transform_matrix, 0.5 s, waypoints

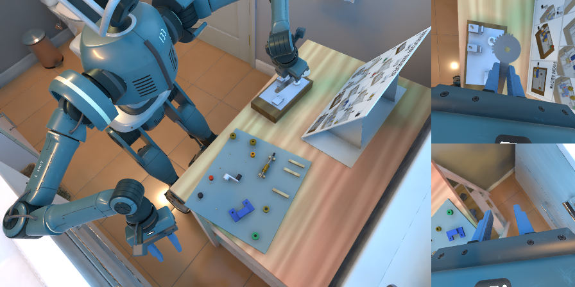R 434 -380 159, 41 -19 -89, -49 -87 -4, 41. L 438 299 163, 12 40 -91, 96 -27 0, 16. Base. Camera 676 -365 894, -37 36 -86, 82 57 -12
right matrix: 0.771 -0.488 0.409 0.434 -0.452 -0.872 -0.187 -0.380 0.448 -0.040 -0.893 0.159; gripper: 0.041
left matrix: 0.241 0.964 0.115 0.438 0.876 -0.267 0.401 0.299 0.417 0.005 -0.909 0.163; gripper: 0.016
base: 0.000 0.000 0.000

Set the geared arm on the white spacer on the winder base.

right matrix: 0.771 -0.488 0.410 0.434 -0.452 -0.872 -0.188 -0.380 0.449 -0.040 -0.893 0.159
left matrix: 0.157 0.985 0.074 0.413 0.891 -0.173 0.419 0.335 0.426 0.000 -0.905 0.091; gripper: 0.000
